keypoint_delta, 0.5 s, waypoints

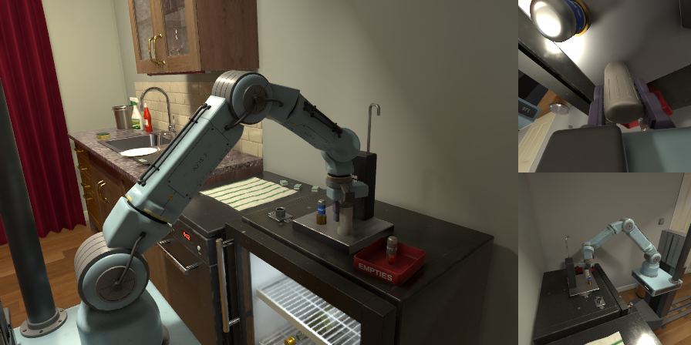R 199 392 888, 0 100 -1, 96 0 26, 38. Base. Camera 474, -1 28 96, 100 4 0

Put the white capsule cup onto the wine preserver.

R500495500510499501490499497 B500500500
